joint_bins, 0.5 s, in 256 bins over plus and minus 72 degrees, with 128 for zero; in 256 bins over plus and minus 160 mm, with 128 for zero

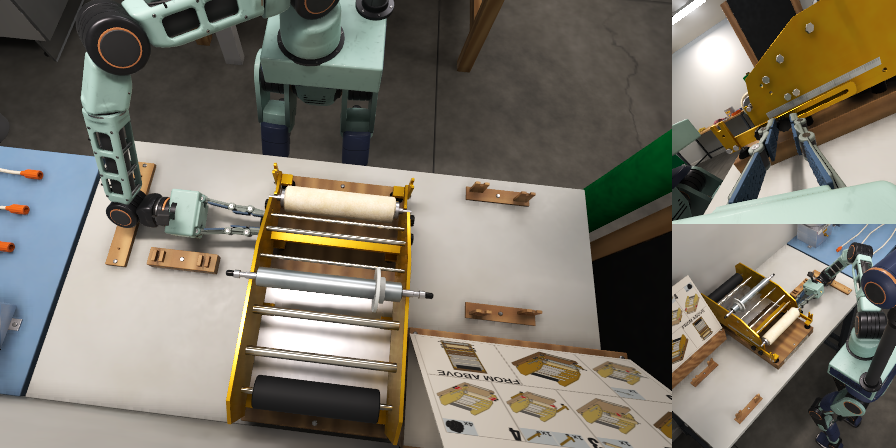R joints 53 77 18 80 40 97 41, 440 -69 77, 2 100 0, 98 -1 -21, 22. Torso joints 396. Base. Camera 703 114 871, -33 -2 -94, -10 99 1

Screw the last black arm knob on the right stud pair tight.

114 125 107 129 143 138 226 24 128 128 128 128
